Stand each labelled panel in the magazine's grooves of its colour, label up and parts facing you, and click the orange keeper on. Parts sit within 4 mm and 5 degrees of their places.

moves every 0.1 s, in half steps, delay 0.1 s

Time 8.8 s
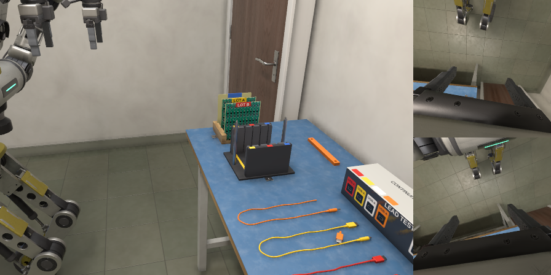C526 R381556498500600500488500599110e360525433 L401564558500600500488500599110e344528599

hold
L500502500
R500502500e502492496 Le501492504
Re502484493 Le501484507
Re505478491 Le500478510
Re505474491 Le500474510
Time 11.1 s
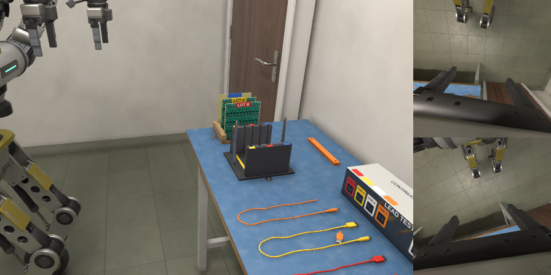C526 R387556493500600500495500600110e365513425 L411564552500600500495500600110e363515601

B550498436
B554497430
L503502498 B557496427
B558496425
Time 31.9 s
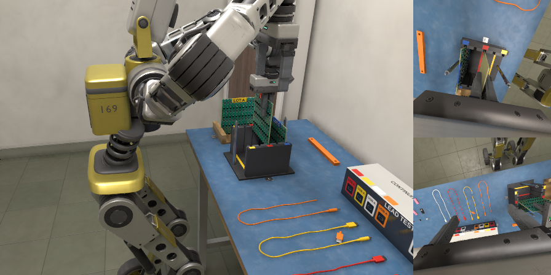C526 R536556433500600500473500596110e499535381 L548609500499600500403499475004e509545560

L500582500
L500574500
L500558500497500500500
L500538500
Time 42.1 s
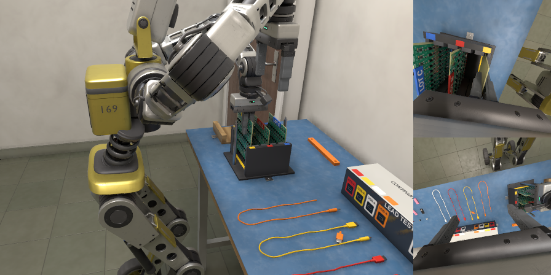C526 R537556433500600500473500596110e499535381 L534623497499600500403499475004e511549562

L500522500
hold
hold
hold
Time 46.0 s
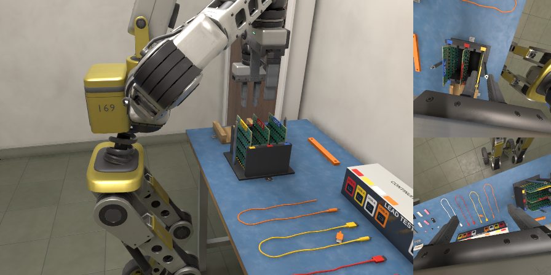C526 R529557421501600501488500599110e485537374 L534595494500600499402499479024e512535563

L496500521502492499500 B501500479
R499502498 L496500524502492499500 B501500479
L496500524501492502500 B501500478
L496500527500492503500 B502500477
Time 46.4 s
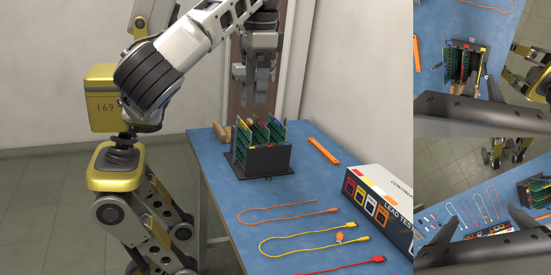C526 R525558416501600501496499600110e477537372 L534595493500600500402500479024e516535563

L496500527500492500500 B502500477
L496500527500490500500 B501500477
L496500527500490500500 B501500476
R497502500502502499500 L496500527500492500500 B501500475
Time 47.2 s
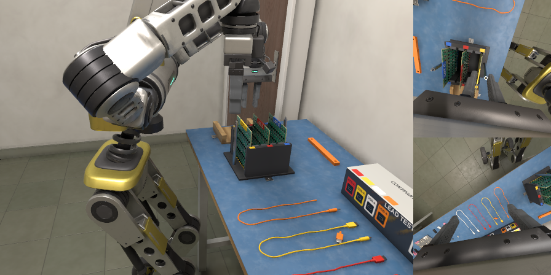C526 R514558405502600501511499599110e461538368 L534595493500600500402500480024e524535564

L495500529500490500500 B501500476
L497500528500490500500e486494524 B501500475
L495500529501490502500 B501500476
L497500528501492502500 B502500477
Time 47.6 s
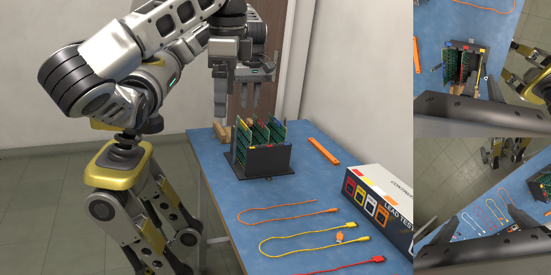C526 R508558400502600501519499598110e452538368 L534595492499600500402499480024e528534564

L497500528500492500500 B502500477
L497500528500490500500 B501500477
L497500528502490499500 B501500478
R500498500498498501500 L496500527502492499500 B501500479
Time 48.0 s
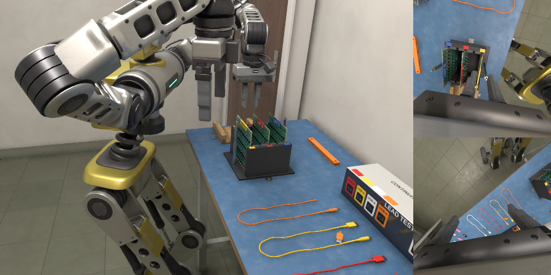C526 R502558396502600501525499597110e445538368 L534595493500600500402500480024e531535564

L497500525500492500500 B501500480
L497500525500492500500 B501500481
L497500525500492500500 B501500482
R500498500 L496500524500492500500 B501500483
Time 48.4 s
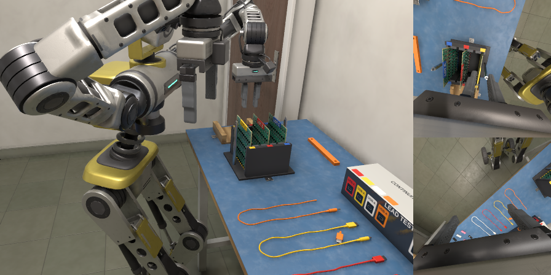C526 R497558393501600500530500595110e438537368 L534595493500600500402500480024e535536565

L496500521500492500500 B501500483
R501498502500498500500 L496500521500494500500 B501500484
L498500520501494502500 B501500486
L499500518501494502500 B501500488
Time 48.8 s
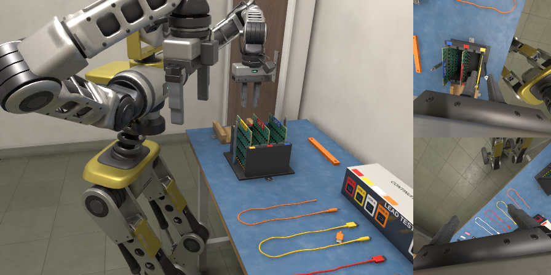C526 R493557391501600500534499594110e433537369 L534595493500600500402500479024e537536565

R502498499 L498500517500494500500 B500500489
R502498499500498500500 L497500515500494500500 B500500489
L498500514500496500500 B500500491
R501498502 L499500511500496500500 B501500492
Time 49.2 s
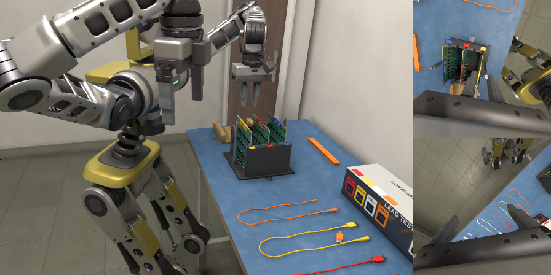C526 R490557389501600500536499593110e429537369 L534595494499600500402499478024e538537566

L499500511500496500500 B501500494
R501498502498498501500 L497500510 B500500495
L499500508500498500500 B500500497
R500498500 L501500507500498500500
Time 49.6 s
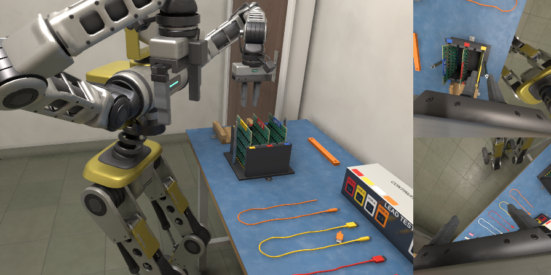C526 R489557389501600500537500593110e428536370 L534595495499600500403499478024e539538567

R502498499 L501500504500498500500
R503498500501498502500 L500500503
hold
hold
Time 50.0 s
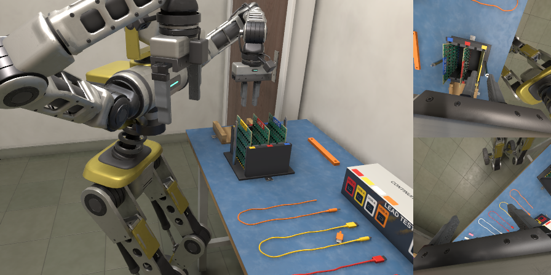C526 R490556389500600500536500593110e429535370 L534595496500600500403499477024e539538568

hold
L514500504500500500520
L534502511
L562504520
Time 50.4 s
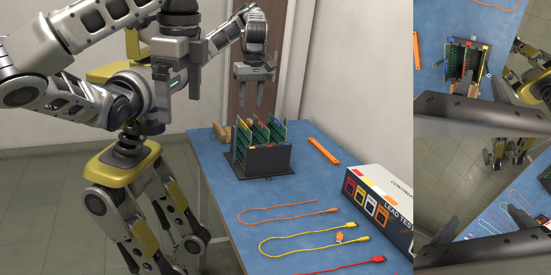C526 R490556389500600500536500593110e429536370 L537595497499600500403499477044e539540569

L584504525
L598506529
L602506531
L602506531e504514505
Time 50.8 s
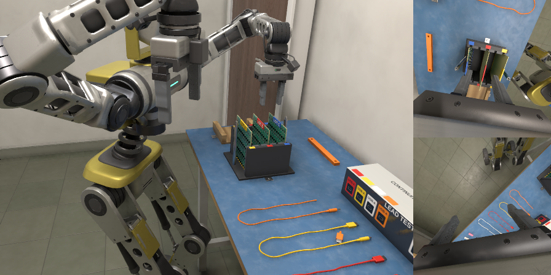C526 R490556389500600500536500593110e429536370 L557596503499600500403499477044e540546573

L602506531e506510498
L602504531500502497500e509510493
L602506531e513510487
L602506531
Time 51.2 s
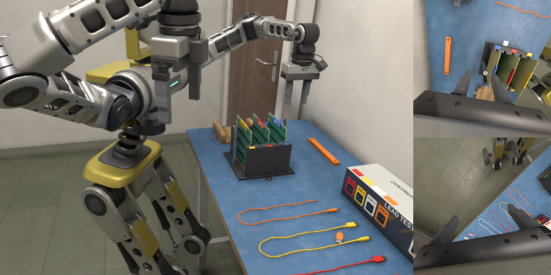C526 R490556389500600500536500593110e429535370 L579597510499600500403499477044e542548571

L603506530
L602508528
L599512528
L592530526
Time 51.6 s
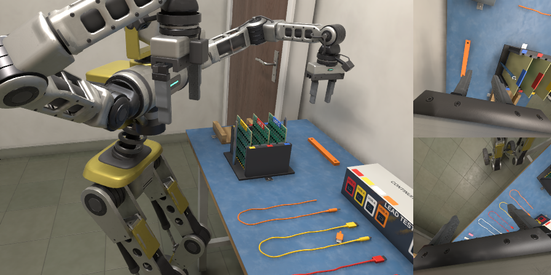C526 R490556389500600500536500593110e429535370 L601599517499600500403499477044e547551564

L582552522
L558578515500502497500
L533594507
L516600500
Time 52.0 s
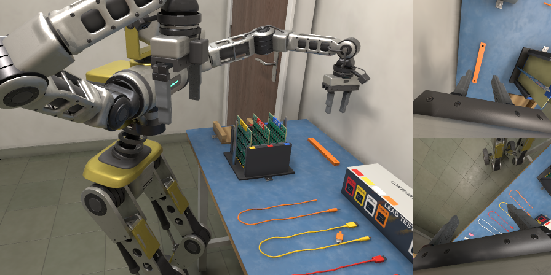C526 R490556389500600500536500593110e429535370 L614615521500600500402500478044e551559557

L506596498
L502574499
L500546500
L500520500e500504500
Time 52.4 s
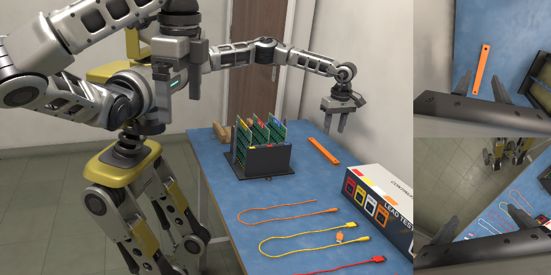C526 R490556389500600500536500593110e429535370 L614631521500600500402500478044e553566557

Le500494497
hold
L499500498
hold
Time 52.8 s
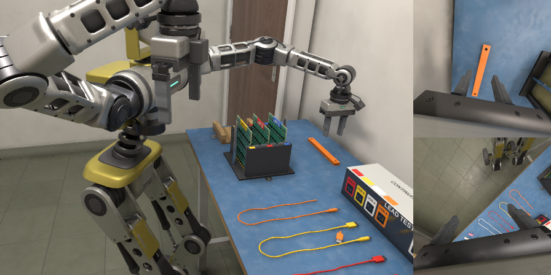C526 R490556389500600500536500593110e429536370 L614632521500600500402500478044e553565557

hold
hold
L499510511
L496526524
L490554539
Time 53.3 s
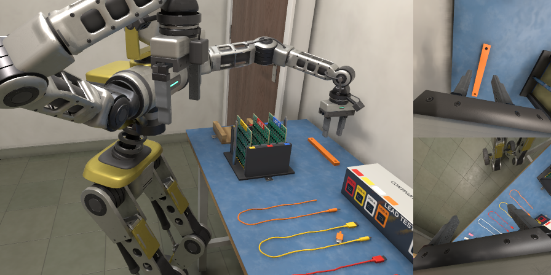C526 R490556389500600500536500593110e429535370 L614634523500600500402500478044e552566559

L489572544
L493574533
L497564515
L498548504
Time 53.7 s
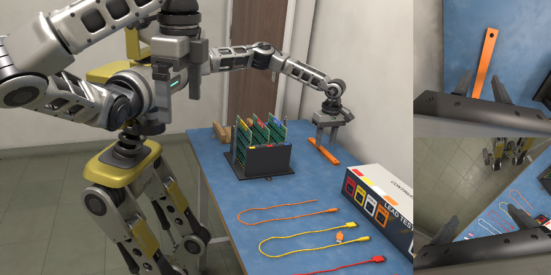C526 R490556389500600500536500593110e429536370 L612650530500600500402500478044e551573562

L498532501
L500516500
hold
hold
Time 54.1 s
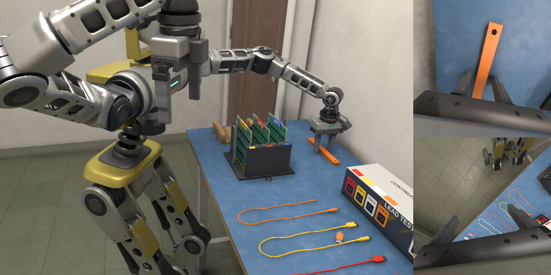C526 R490556389500600500536500593110e429536370 L612654530500600500402500478044e552575562

L500500500500500500460
L500500500500500500460
L500500500500500500460
L500500500500500500490
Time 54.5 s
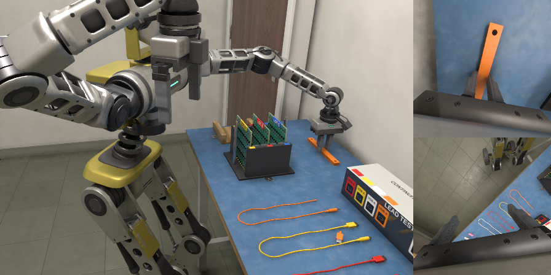C526 R490556389500600500536500593110e429536370 L612654530500600500402500478021e552575562

L500500500500500500490
L500500500500500500490
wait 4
L500484500
L500462500
L500430500500502500500
L500408500500504500500
